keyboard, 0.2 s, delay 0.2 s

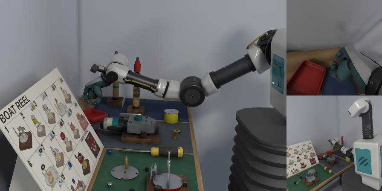R -200 509 1416, -15 98 -15, -72 0 70, 6, tips 18 31 107, 18 60 109, 6 44 67, -10 41 60, -22 40 54. Base. Camera 1334, 1 31 95, 100 -4 0

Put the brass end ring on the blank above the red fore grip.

> a9 r39 s20 x6
